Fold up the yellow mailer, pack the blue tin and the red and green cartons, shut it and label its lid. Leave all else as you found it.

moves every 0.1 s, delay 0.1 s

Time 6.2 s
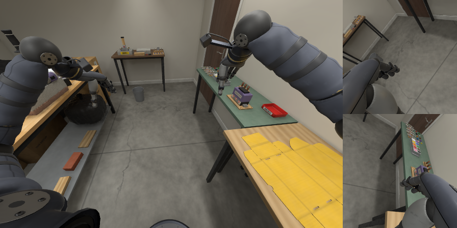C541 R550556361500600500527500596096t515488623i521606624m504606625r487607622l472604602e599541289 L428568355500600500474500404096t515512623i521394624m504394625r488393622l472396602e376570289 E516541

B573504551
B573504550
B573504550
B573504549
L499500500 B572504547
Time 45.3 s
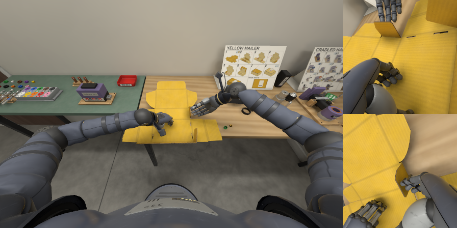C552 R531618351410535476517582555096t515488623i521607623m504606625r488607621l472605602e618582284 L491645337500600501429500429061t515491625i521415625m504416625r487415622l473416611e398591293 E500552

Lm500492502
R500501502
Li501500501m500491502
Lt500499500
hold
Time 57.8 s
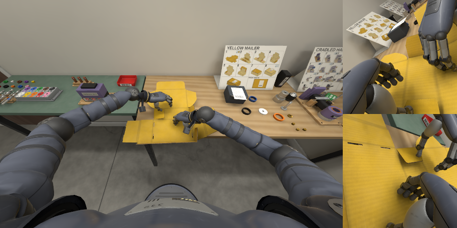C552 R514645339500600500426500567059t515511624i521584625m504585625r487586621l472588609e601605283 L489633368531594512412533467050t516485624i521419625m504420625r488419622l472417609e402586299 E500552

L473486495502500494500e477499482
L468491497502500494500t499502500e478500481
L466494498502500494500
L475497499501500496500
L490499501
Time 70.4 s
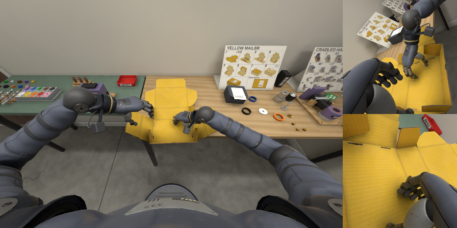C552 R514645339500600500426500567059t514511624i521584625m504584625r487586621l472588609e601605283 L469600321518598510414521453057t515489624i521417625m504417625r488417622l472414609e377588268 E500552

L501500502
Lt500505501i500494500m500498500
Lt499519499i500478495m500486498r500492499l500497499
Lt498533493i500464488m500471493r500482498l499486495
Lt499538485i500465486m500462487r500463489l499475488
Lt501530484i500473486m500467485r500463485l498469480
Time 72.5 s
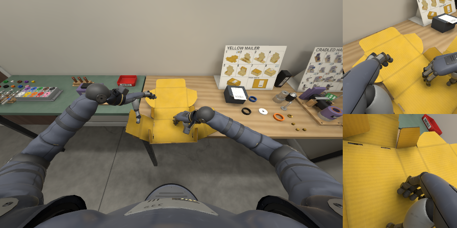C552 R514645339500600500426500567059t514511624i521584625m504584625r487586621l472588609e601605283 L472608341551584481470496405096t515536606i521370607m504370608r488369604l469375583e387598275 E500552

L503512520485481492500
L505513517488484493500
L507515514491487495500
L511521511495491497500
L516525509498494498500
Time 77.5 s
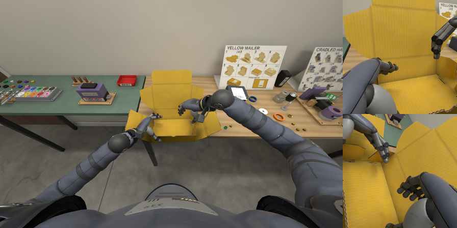C552 R522618338495600504424494564059t515510624i521584625m504584625r487585621l472586609e610594284 L485631329569570518505521402096t516522618i521389622m505384621r492384616l471388596e395617242 E500552

R551483491507490510500t500505500i500497500 L499505502497501499500t498500499i501496497r493498499l502498498
R547489494506490509500t501512499i500493500m500495500 L499505502t498498500i501497497r493500501
R546498498504488509500t500502500i500498500m500499500r500499500 L499505502t500498500r493501501
R550504500504486510500t500496500i500501500 L499505502497500499500t498498501r492502502l503500500
R555508501504484511500e509495471 L499505503t500499501i500499499r492503502l503501500
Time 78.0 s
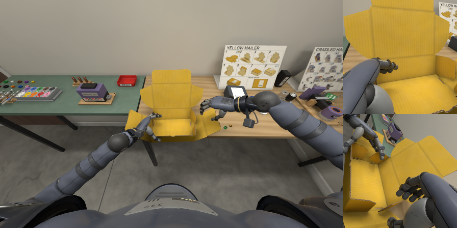C552 R547610334476596513416473547043t516521624i521577625m504579625r487582621l472583609e631579260 L485631330570570517504520402096t516521617i521387620m504385620r491382615l470385594e394617243 E500552

R556510501505483512500e501508481 Lt499499502i500503502m500502501r495508505l502507505
R546510500504485511500 L500505502t500496502i500505502r497510506l502509507
R532510500503488509500 L500505502496500499500i500505502m500503501l502509507
R518514499502491509500 Lt500495502r497506503
R509520499502493511500 L499506502i500501501
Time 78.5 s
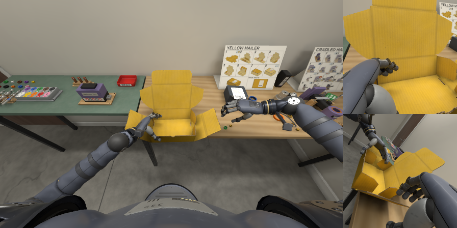C552 R571614334455589512414454523052t515513624i521580625m504581625r487581621l472583609e633580251 L485630330570570517505519402096t515519618i521391621m504387621r491389619l470390598e394617244 E500552

R503531499503493517500 L499506502m500501500
R499539498503492521500 L499505503t500497501i500502501m500502501r496502501l502504503
R496539498503493519500 Lt500497501r496503501
R493534499502495515500 Lt500497501i500502501l502504503
R488528499501497509500 L499505502496501499500t500496501i500502501m500502501
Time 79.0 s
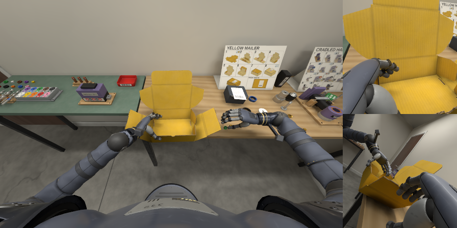C552 R573629333429570509430429509053t515513624i521580625m504581625r487581621l472583609e622598254 L484630330570570517505519402096t515516620i521393622m504389622r492393621l470393601e393617244 E500552

R483522500501498503500e489512506
R477505500 Lt500494502i500503501
R473488501500498500500t500499500i500501500m500501500r500501500l500501500 Lt500493502i500503501m500502501r496501500l502504503
R470481504499497501500 Lt500492502i500504501
R467480509500497501500t500497500i500503500m500503500r500503500l500503500 Lt500488503i500507503m500506502r496505500l502507504
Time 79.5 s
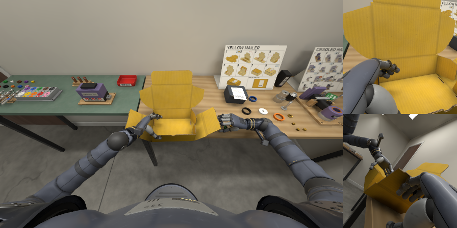C552 R563635332423564507436423505053t515513624i521581625m504581625r488581621l472583609e617605256 L484630330570570515504518402096t516512621i521396624m504391623r492394621l470393600e393616245 E500552

R466483512500496502500t500497500i500503500 Lt499490503m500506502
R467487512500496502500t500496500i500504500m499504500r500503500l500503500 Lt499494502i500504502
R469493507500496502500m499504500r500502500e489504516 Lt499497502r496501500l502505503
R474497503500496501500m499504500l500502500 Lt498501500i500499499r496501500
R485499501m500501500 Lt498502500i500498499m499499500
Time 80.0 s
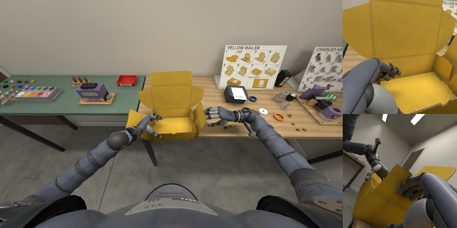C552 R546627336421562501438421501061t515509624i521584625m504585625r487585621l472587609e612607263 L485630330570570515504517402090t517505624i521402627m505398626r491401621l470397603e393616245 E500552

R494500501 Lt499498501i500499500m499504500r497502500l503506503
Ri500502500 Lt499498501i500502500r497505500l503508504
Lt499498501
Lt499498501
Ri500502500 Li500499499
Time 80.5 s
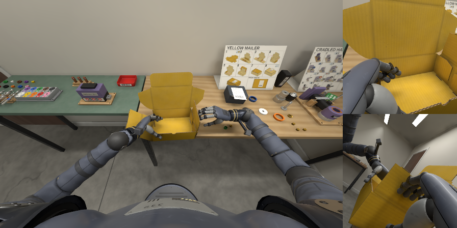C552 R542627336421561499439421500062t515508624i521585625m504586625r487585621l472588609e610608265 L484630330570570515504517401091t516509624i521404626m504401626r491407621l469400605e393616245 E500552

R500500500 L500503502499500500500t499497501
R499500499 Lt499497501
Ri500502500
Lt499498501
R500500501
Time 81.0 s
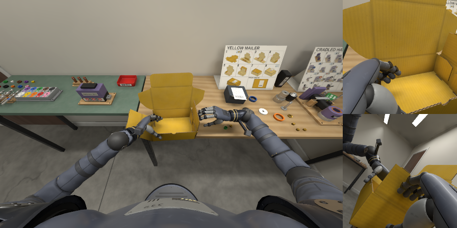C552 R541627336421561499439421500063t515508624i521586625m504586625r487585621l472588609e610608264 L485630330570570515504517401092t516509624i521403625m504402626r491408621l469401606e393616245 E500552

Lm500499500
R495500504500499499500l500499500 L499504502
R487499510500497498500i500501500
R479501512500496495500t500503500i500499500m500499500r500499500l500498500
R472504508501497489500t500509500i500496500m500498500 L499505502
R471507503501498483500t501518499i500492500m500495500r500497500l500497500 L500505501
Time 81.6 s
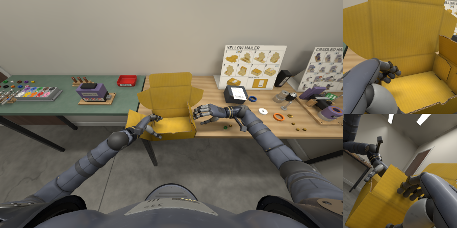C552 R536627339424565496435424497061t515509624i521585625m504586625r487585621l472587609e607608269 L484631330570570515504517402092t515508624i521403625m504401626r491407621l469401606e393616245 E500552

R476509499501498478500t502527495i499486499m500492499 L500505500
R484511499501499476500t501517497m500493500r500497500l500497500 Lt500503499i500492499m500493500r497486500l503494497
R490513499502500476500t499488501i500503500m500499500 L500505500
R493514500502500478500t498483503i501503501m500499501r500496500l500496500e505485513 Lt500504499i500495499r497490500l502494497
R496515500501500482500t499482503i501504501m500500501 Li500498499r497494500l504497498
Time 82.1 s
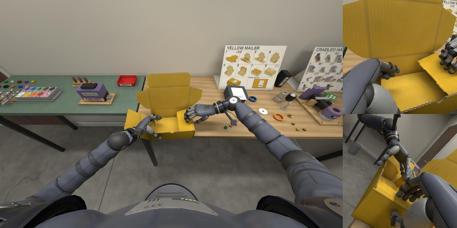C552 R527632339455589497411455493039t516524623i521577625m504579625r487582621l472583609e608603277 L484632330570570515504517402096t515510623i521395625m504394626r491395621l469397603e393616245 E500552

R499514501501500484500t500498501i501496501m500495501r500494500l500495500 Lr496496500l504498498
R500513501501501485500t500503500i500495500m500494500 Ll505498498
R499514501501500484500t500503500i500499500m500499500r500495500l500496500 Lr495499500l505499499
R499515500501500481500t500508498i499498499m500499499 Ll505496498
R499513500501500483500t501508498i499498499 Lr494500500l506500500
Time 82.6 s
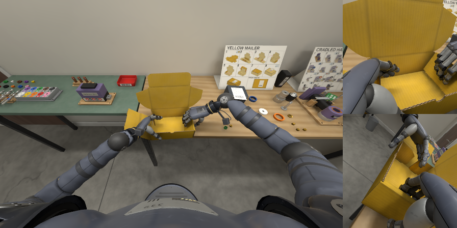C552 R527639339483599499402483493045t515517625i521577626m504577626r487575621l472577609e608598283 L485632330570570515504517402096t515512623i521394624m504394626r491390621l470394601e393616244 E500552

R500509501500500488500t501511498i500494499m500496499r500499500l500497500 Lr494501500
R502506501500500493500t501508499i500494500r500499500 Lr494502500l505502501
R503503501t500507499i500494499m500496499l500497500 Lr493502501l505503501
R503501500500500499500t500507499i500494499m500496500r500499500l500497500 Lr493502501
R503501501t500507499i500493499m500495500r500499500l500496500 Lr492502501l506503502
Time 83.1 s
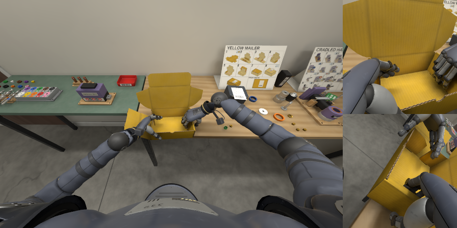C552 R529643339499600500400499493027t516530622i521572625m504573624r487574621l472573609e606596287 L484631330570570515504517402096t515512623i521394624m504394626r490392621l471393601e393616244 E500552

R503500501t500507499r500499500 Lr492502500l506505503
R504500501t500507498i500493499m500495499r500498500l500497500 Lr491502500l507505503
Rt500507498i500492499m500495499l501497500 Lr491502500l506503501
R503500500t501507498i500492498m500495499r500498500l501496500
Rt501507498i500492498m500496499r500498500 Lr491500500l507502501
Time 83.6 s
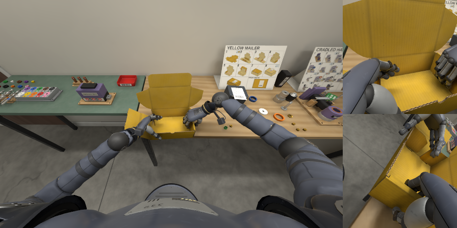C552 R530643339500600500400500493011t516540620i521565624m504566624r488571621l472568609e607596286 L484631330570570515504517402096t515512623i521394624m504394626r489395622l471396602e393616244 E500552

R502499500t501507498i499493498m501496500l500497500 Lr491499500l507501500
Rt500507498i499492499m501496500r500498500l500498500 Lr491498500
Rt501508497i499492498r500498500l500498500 Lr491498500
Rt501510496i500490497m500495498r500498500l500498500
R501500501t501512495i500489497m500494498r500498500l500497500 Ll508503501
Rt501513494r500497500 Ll509503501
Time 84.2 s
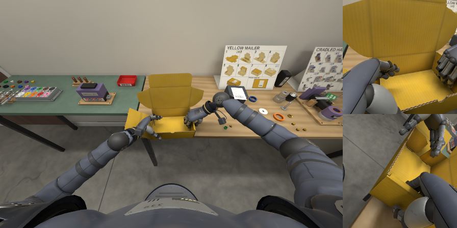C552 R531642339500600500400500493005t516542620i520562624m504563624r488568621l473563609e607595286 L484631330570570515504517402096t515512623i521394624m504394626r488393622l470395602e393616244 E500552

Rt501515494i500488497
Rt502516493i500487496m500494498r500497499l500498499
Rt502518492m500493498r500497499 Ll509503501
Rt502519491i499485494m500492497 Lr491499499l510504501
R500501500500500503500t502520490i499484494m500491497l500499500
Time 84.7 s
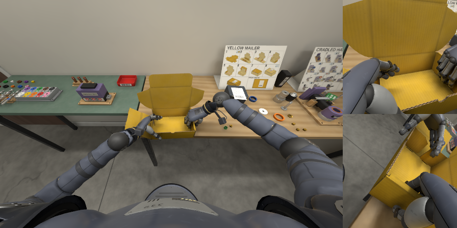C552 R531642339500600500400499493004t516543621i522562625m504562625r488564620l472562609e607595286 L484631330570570515504517402096t515512623i521394624m504394626r488393622l471395602e393616244 E500552

R500502501500501509500t502522490r500499500 Lr491499499
R499502501499501513500 Ll510504502
R499502501499501514500
R498507501499500511500 Ll510505502
R498513501500500506500 Ll510504502
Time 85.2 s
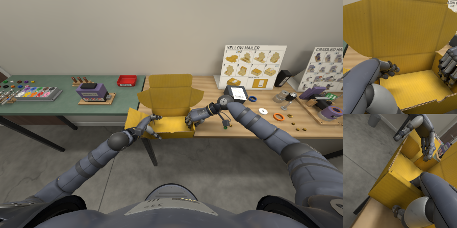C552 R530643339482598499402482493003t516543621i522561625m504561625r488563620l472563609e608598282 L484631330570570515504517402096t515512623i521394624m504394626r487393621l471395602e393616244 E500552

R498519500500501503500 Ll510504502
R498524500t502522489i498484494r500498500 Ll510504502
R498526500498501501500 Ll509503501
R499525500 Ll509503501
Lr493500500l508502501
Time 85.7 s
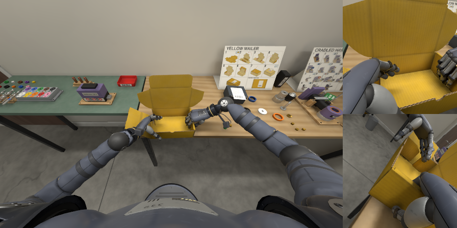C552 R530645341478598501403478492003t517541621i521559624m504560624r488561620l471564609e608600282 L484631331570570515504518402096t515512623i521394624m504394626r486392621l473397603e393616246 E500552

Rr500498500 Ll508502501
Lr494500500l507502501
R499522500496502501500 Ll507502501
R499516501 Lr494501501l507502501
R498509503496502501500 Ll506502501
R498502505496502502500r500497499 Ll506502501
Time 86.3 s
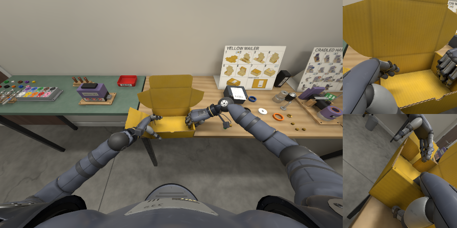C552 R530644341478598501403478492003t517541621i521559624m504559624r487561621l471563609e608600282 L484631331570570515504518402096t515512623i521394624m504394626r486392621l473397603e393616246 E500552

R498496506497503503500e501497502 Lr495501500l505502501
R498493506498503502500 Ll505501501
R498492503499502501500t502521491i499489496m500495498r500498500 Lr495502500l504501501
R498493501499502500500t501509496i500496498m500498499r500499500l500499500 Ll504502501
R498494501500502500500t500501500i500501500m500501500r500501500l500501500 Lr496503501l503502502
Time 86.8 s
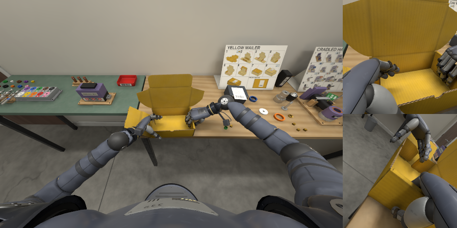C552 R529642341478598499403478493004t517540622i521558625m504559624r487560621l472563609e608598282 L484631330570570515504517402096t515512623i521394624m504394626r486392621l474396602e393616244 E500552

R498495501t500499500i500502500m500502500r500502500l500502500 Ll502502502
R499496500500501500500t500502499i500501500m500501500r500501500l500501500 Lr497503501l502501501
R499497499499501499500t500502499i500502500m500502500r500502500l500501500 Ll501501501
R499498500t500501499i500502500m500502500r500503500l500502500 Lr498502500l500501501
R499499500500500498500t499491500i500508500m500508500r500507500l500505500
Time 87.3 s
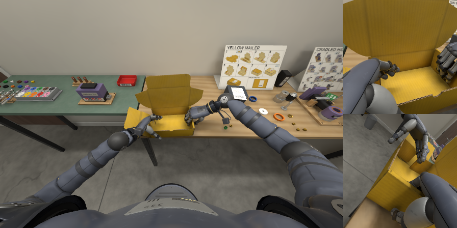C552 R529640341480598499402480495009t517536623i521560625m504561624r487561621l473565609e608597283 L484632330570570515504517402096t515512623i521394624m504394626r486393622l474397603e393616244 E500552

R498499500500500497500t499492501i500503501m500503501r500503500l500504500 Ll499500501
R498499499500500497500t499485501i500508501m500508501r500508500l500508500 Lr499501501l499500501
R498499499500500497500t499493501i500503500m500503500r500503501l500504500 Ll498499501
R498500500500500496500t499491501i500508500m500508500r500508501l500508500 Ll499499501
R497501500500500496500t500499501i500503500m500502500r500502500l500501500 Lr500501500l499499500
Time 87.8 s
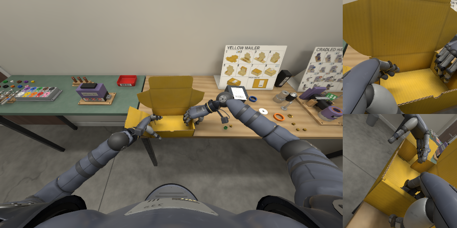C552 R528639341485599499401485495030t515524624i521569625m504569625r487570621l473572609e608596284 L485632330570570515504517401096t515512623i521394624m504394626r486394622l473397603e393616244 E500552

R497502500501500496500t500493500i500508500m500508500r500508500l500507500 Ll499499500
R498501500501500496500t500499500i500502500m500502500r500502500l500501500
R498501500500500496500t500492500i500508500m500508500r500508500l500507500 Ll499499500
R497501499500500496500t500498500i500502500m500502500r500502500l500502500 Ll499499500
R497502499500500495500t500492500i500508500m500508500r500508500l500505500 Lr501500500l499499500
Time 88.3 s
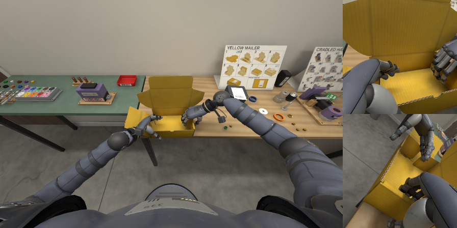C552 R527640341492600500400492495043t515518624i521576625m504576625r487576622l473578609e606596286 L485632330570570515504517401096t515512623i521394624m504394626r487394622l472396603e393616244 E500552

R497502499500500495500t500499500i500501500m500501500r500501500l500501500
R497501500500500496500t500492500i500507500m500508500r500508500l500508500
R497501500500500496500i500505500 Ll499500501
R497504500 Lr499499500l499501501
R497507499 Ll499500501
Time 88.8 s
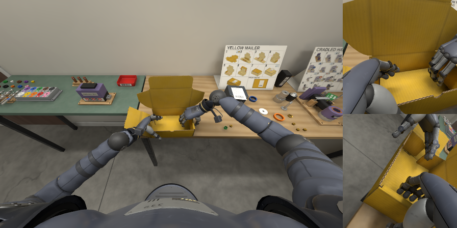C552 R526640340500600500400500495060t515509625i521584625m503585625r487586622l473588609e604595289 L484632330570570514504516401096t515512623i521394624m504394626r488394622l472395602e393616244 E500552

R498513500
R499519500 Lt500502499i500497499m500497498r499497498l499498499
R499515500 Lt500503498r499496498l498497499
R501511499m500501501 Lt500503499i500498499r499496498l498497499
R501511500i499502500 Ll498497499
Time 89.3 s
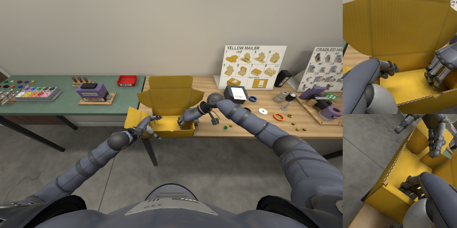C552 R525645341500600500400500495063t515507624i521585625m504585625r487587622l473589609e603597289 L484632330570570514504516401096t515513622i521392623m504392624r487391620l471394601e393616245 E500552

Ri500503501m501502501 Lt500503499i500498499m500497499r500496498l497494496
Rm501503501 Lt500503498i500497498r500495498l499496498
Ri499504501 Lm500498499r500496498l499496498
Rm500504501 Lt500501499r500499499l502500500
Ri499505500 Lt500502499i500498499m500498499l503500500
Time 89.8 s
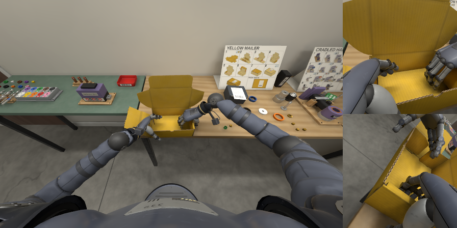C552 R525645341498600500400498495063t515507624i522584626m504585625r487587622l473589609e603597289 L484632330570570514504516401096t515518620i521389621m504388623r487386618l469389598e393616245 E500552

R501511499500500496500 Lt500503498i500497498m500497498r500499499l502498498
Ri499505500 Ll502498498
Ri499505500m500504501 Lr500498499
Ri499506500 L499499502
L493489501l501498498
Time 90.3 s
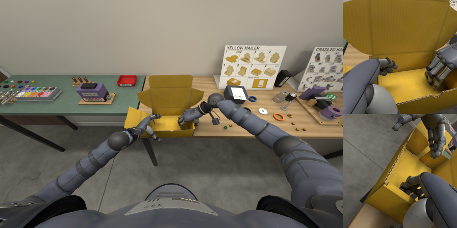C552 R525645341499600501400499495064t515507624i521585626m504586625r487587622l473589609e603597289 L484632330570570514504516401096t515521618i521386619m504386621r488385617l471389597e393616245 E500552

R500511500 L486476500t500499501i500501501m500501501r500501501l501500500e481483505
Ri498506500 L481470500500502502500t500496501i499500500m500501500
L481471501501504504500t500498501m500502501r500502501l499503502
L484475503502507507500t500496501i500501500r500504502
Ri498507499 L487480505503511510500t500488504i500506502m500504501r500506503l499504503
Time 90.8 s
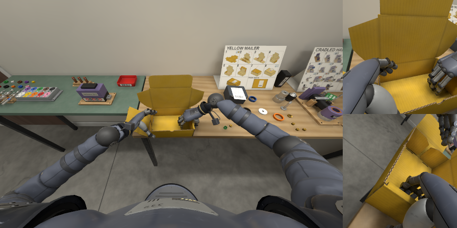C552 R525645341499600501400499495064t515507624i521585625m504586625r487587622l473589609e603597289 L477619330568573513500517402096t515518619i521386619m504387621r488386618l472391599e382604250 E500552

L486482507504515515500t500497502i500504503m500505503l500504503
L484480508505518518500t500498502i500508505m500507503r500507502l500504503
Rm500504502 L484478509505519520500t500496503i500507505m500510503l500505503
Ri500503500 L484478508505520520500t500498501i500501500m501500500l500502501
L486480507505519519500t501489503i500506502m500503501r500504501l500503502
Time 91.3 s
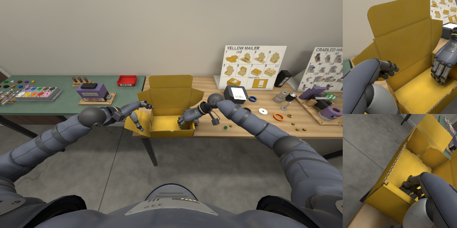C552 R525645341499600501400499495066t515507624i520589625m504586624r487587622l473589609e603597289 L469610332548588503469520407096t515513622i521394624m504395625r488395621l472396603e374588261 E500552

Ri501501501m499506503 L487483507505517517500t500499501i500503501m500506501r500506501
Ri501500501 L492489504503512511500t500493501i500504501m500506501r500506500l500505503
Ri502499501 Lm500505500r500505500l500502501
Ri502498500 Lt500496500i500500499m500503499r500503500l501503502
Rm499507502 L500501502
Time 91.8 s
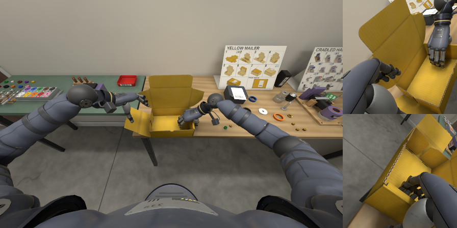C552 R525645341499600501400499495066t515507624i520590626m505585625r487587622l473589609e603597288 L463603333526597500443515419086t515503625i521403627m504401626r488402622l472401605e373580269 E500552

Ri502497500 Lm500502500
Ri501497500m498508502 Lt500495501i500495499m500502501
Ri501496500 Lt500482501i500501500m500505500
Rm498509502 L500501503t500501500i501497498m500499500
Ri500496501 Lm500498500
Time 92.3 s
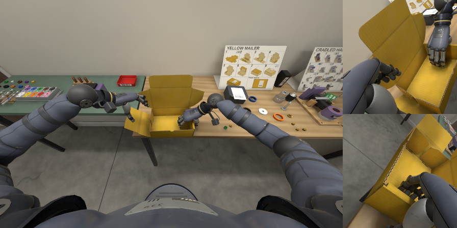C552 R525645341499600501400499495065t515507624i522589625m504585625r487587622l473589609e603597289 L463603333526597500443515419078t515497625i520403627m504406626r488403622l473404607e373581269 E500552

Ri500496501m498510503 Lm500497500
Li500495498
Ri500495500 Li500495498
Rm499511502 Li500495498
Ri499495500 Lt500493501i500495499m500502500
Rm499512502 Lt501481501i500501500m500505500
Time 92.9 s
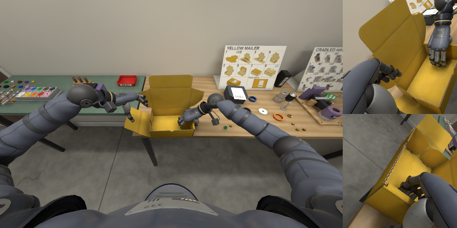C552 R525645341499600501400499495064t515507624i522586626m504585625r487587622l473589609e603597289 L463603334526597500443516419083t515502625i521405627m504404625r488403622l473404607e374581269 E500552

Lt501471500i500508502m500508500
L497502502500501500500t500504499i500496499m500501500r500503500l499501500
Ri499497500m499512502 L486506502503506499500i500497498
Rm499513502 L475510503507511497500t499515499i500502498m499500500r500506500l500503501
L467513503509514496500m500502500r500504500
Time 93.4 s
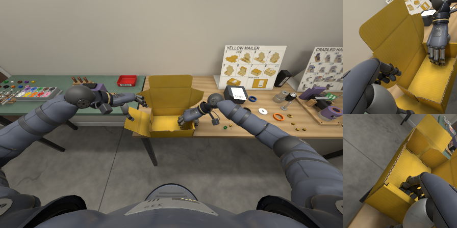C552 R525645341499600501400499495064t515507624i521586626m504586625r487587622l473589609e603597288 L458605334528596503437520425075t515497625i521405626m504408625r488407622l473409608e370578263 E500552

L466514503509515496500i500499499m500504500l500502501
L466513504509515496500t500497499i500502499m500504500r500504500l499500500
Rm499513501 L466514504509515496500i500503500m500505500r500505500l499502500
Ri500498499 L466514504509515496500t500497500m500505500
Rm499514501 L467514504510515496500t500495500i500505500m500505500r500505500l500501499
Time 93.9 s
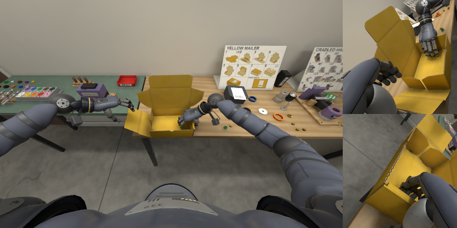C552 R525645341499600501400499495064t515507624i521586626m504586625r487587622l473589609e603597289 L442611335535593510423535446067t515494624i521411625m504414625r488413622l473414610e365572252 E500552

L468513503510515495500t500494500m500504500r500505500l499499499
Ri500498500 L470514503509514495500i500503500m500504500r500505500l499498499
L477517502507512494500t500496500i500505500l499497498
Ri500499501 L486521501506510491500i500505500l499492498
Rm498513502 L494531500506508485500t500499500i500499500
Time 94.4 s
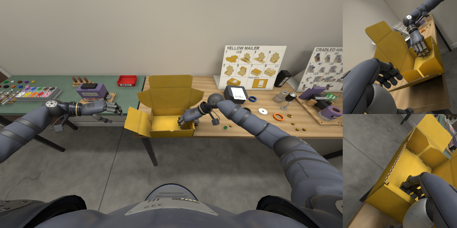C552 R525645341499600501400499495064t515507624i521585625m504587625r487587622l473589609e603597289 L428618335548587514418550472055t515488624i521417626m504419625r488419622l473418611e367579249 E500552

L499540499506508480500t500495500i500501500m500502500
Ri500500501 L503542499505507480500t500499500i500501500m501500500l500507500
Rm499510502 L506537500504506484500t500501500i500503500m500499500l500507500
L512532501502504490500t500502500m500499500
Ri500502500m500507502 L518525501e514516508
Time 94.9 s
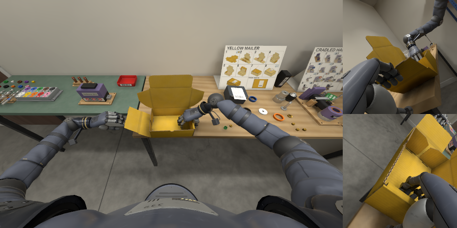C552 R525645341499600501400499495066t515507624i521584626m503591626r487587622l473589609e603597288 L430636334574566515436576488052t515486624i521419626m504420625r488419622l473418610e379600253 E500552

Rm500505502 L523505503500501499500l500499500e504505503
Rm500503502 L527486505500502500500t500502500i500499500m500499500r500498500l500498500
Ri499503500m500502502 L531477508500503500500
Rm500501502 L533477511500503499500t500503500i500497500m500497500r500497500l500497500
Ri500501500m500501502 L534480514500503498500
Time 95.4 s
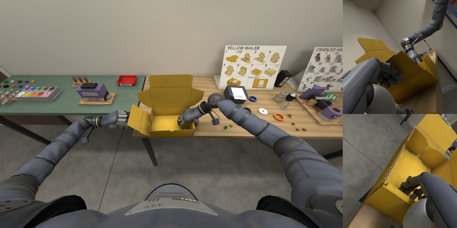C552 R525644341498600501400498495068t515507624i521587626m504592626r487587622l473589609e604597289 L444633336576564512437577491054t515488624i521419626m504419625r488418622l472416609e383604256 E500552

Rm500500501 L534484514500504498500t500504500i500496500m500496500r500497500l500497500
Ri501499500m500499501 L533490511500504498500m500496500e512504518
Rm500498501 L529496507500504499500m500496500
Rm500497501 L517499503m500498500
Rm499497501 L506501502
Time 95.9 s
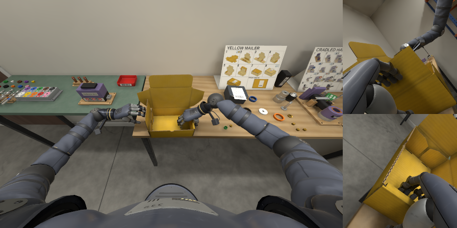C552 R524645341498600501400498495067t515507624i521587626m504591625r487587622l473589609e603597288 L460627341579562506439579496062t515492624i521415626m504414625r488415622l472412609e389606265 E500552

Ri500500499m499496501 Lm500501500
Rm499495501
Li500499500
Rm500495502
Rm500494502 L501500501
Ri500500501
Rm501493502
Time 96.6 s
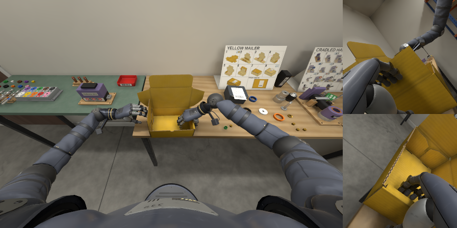C552 R524645341498600501400498495066t515507624i521587625m503589625r487587622l473589609e603597288 L461626341579561506439579495062t515492624i521415626m504414625r488414622l472412609e390607265 E500552

Rm501493502 L501501501i501499499
Rm501492502
Rt500501500m501496501 Li501498500
Rt500506500i500498500m500498500 L507500501500500501500t500499500i500499500m500501500
Rt501510500i500495500m500497500 L519500502499501503500
Rm500497500 L528502502499502508500t500497500i499503500r500502500l500502500
Rt500505500m500496500r500493500l500494500 L531505502499502513500t501491500i500505501m500502500
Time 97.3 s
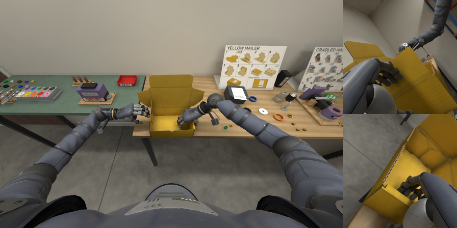C552 R524645341498600501400498495062t515511624i521587625m504589625r487587622l473589609e604597289 L464626341578563506437578495061t515492624i521416625m504415625r488414622l472412609e391607266 E500552

Rt500501500m500495500r500492500l500493500 L528508502499502518500t501484499i500508500m500503500r500503500l500503500
Rt500499500l500494499 L521511502499501522500t501480498i500511500m500504500
Rt500498500 L513511502499501523500t499503500i500499500m500502500r500503500l500502500e493479519
Ri500496500m500497500 L509511501499500522500t499508500
Rt500498500 L508513501499500519500t499506501i500499500m500502501r500504500l500504500
